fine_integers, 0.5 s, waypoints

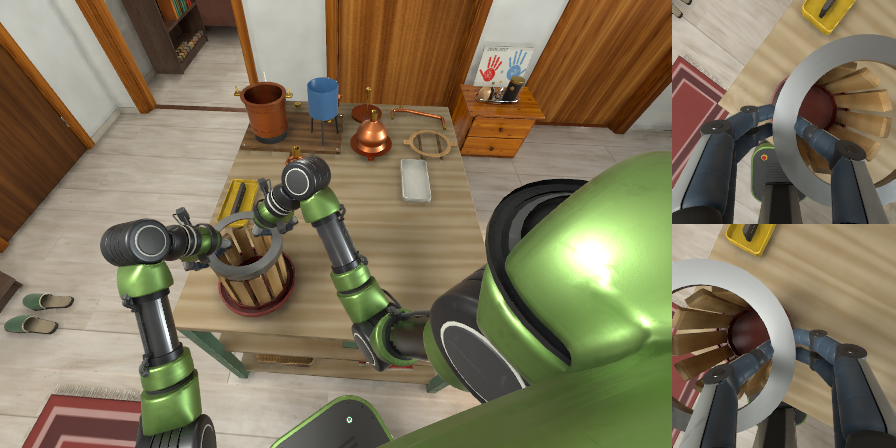R 559 -147 975, 34 -2 -94, -4 -100 1, 14, tips 0 -14 145, 12 16 146, -12 17 146. L 566 16 976, 34 -1 -94, -5 -100 0, 14, tips 0 15 144, 12 -17 146, -12 -16 146. Base. Head -32 53. Camera 98 -39 1594, 51 -32 -80, -53 -85 0
55931,-14693,97452,30818,-621,5356,1377,0,-1440,14463,1152,1622,14610,-1151,1672,14594,56564,1624,97560,30894,-780,5406,1429,0,1502,14449,1152,-1658,14615,-1151,-1617,14591,0,0,0,-5574,9235

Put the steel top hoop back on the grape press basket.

56130,-14136,97499,30922,-419,5415,0,0,-332,14000,1152,585,14237,-1151,755,14308,56644,2099,97673,30863,-573,5479,31,0,198,13856,1152,-511,14209,-1152,-582,14265,15,-3,2,-5567,9236
